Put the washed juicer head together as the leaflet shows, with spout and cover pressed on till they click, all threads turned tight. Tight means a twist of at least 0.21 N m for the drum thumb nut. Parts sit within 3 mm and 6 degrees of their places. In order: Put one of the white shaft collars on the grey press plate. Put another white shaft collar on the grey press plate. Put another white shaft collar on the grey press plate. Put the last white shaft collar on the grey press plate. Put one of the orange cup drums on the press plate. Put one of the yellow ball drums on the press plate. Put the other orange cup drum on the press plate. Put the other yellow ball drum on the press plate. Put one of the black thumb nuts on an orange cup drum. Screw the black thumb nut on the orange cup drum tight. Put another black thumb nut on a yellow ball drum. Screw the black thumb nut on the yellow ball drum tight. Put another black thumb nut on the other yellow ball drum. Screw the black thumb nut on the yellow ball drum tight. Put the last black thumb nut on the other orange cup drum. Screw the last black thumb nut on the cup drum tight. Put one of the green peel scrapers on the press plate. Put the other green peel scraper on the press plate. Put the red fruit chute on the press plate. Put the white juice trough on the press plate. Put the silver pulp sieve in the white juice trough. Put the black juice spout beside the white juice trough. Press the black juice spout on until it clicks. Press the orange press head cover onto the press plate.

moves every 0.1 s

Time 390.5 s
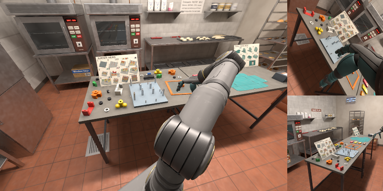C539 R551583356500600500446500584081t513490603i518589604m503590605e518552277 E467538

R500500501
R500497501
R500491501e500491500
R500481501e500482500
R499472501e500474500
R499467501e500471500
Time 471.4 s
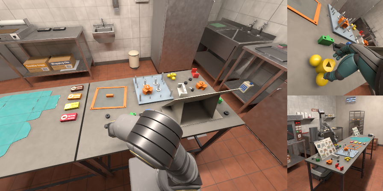C547 R479662331500600500547500588052t512507605i517572605m503572605e506555272 E488547

R501511503t500506500i500495500m501495500
R501516504
R501516503t500505500i500495500m500495500
R502512502t500504500i500495500m500495500
Rt500504500i500495500m500495500
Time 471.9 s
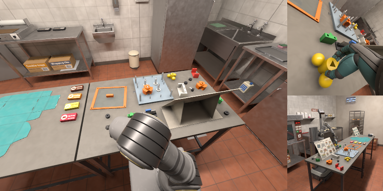C547 R479667332500600500547500588038t512514605i517564605m504565605e501557272 E488547

Rt500504500i500495500m500495500
Rt500499500i500498500m500495500
Rt500501500i500499500m500499500
Rt501506499i500496499m500499499
R500500500t501513498i500493499m500498499
R500498500t501516497i500492498m500496499
R501488502t501514497
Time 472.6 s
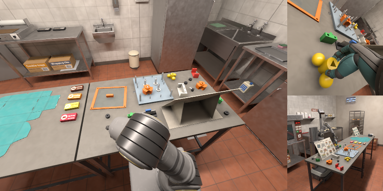C547 R479667332500600500547500588034t513515604i518562605m504562605e500557272 E488547

R502477505500499500500t501514497i500490498m500495499
R507468517500497500500
R512465530500494500500m500494498
R517467545500491500500
R521470554500489500500
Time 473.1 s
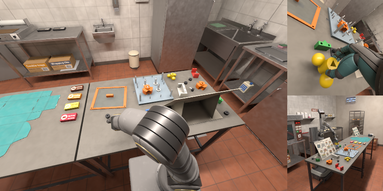C547 R482657339500600500542500591033t513516604i518561605m504561605e510553274 E488547

R523473560500488500500
R524474562501488500500
R524475563501488500500
R525475563501488500500
R525475563501488500500
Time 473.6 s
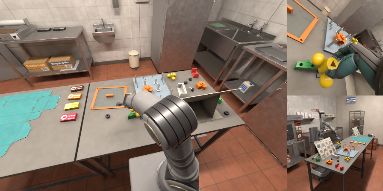C547 R491647362500600499527500596033t513515604i518561605m504561605e514553280 E488547

R525475563501488500500
R524475563501488500500
R524475563501488500500
R524475562500488500500
R524476560500488500500
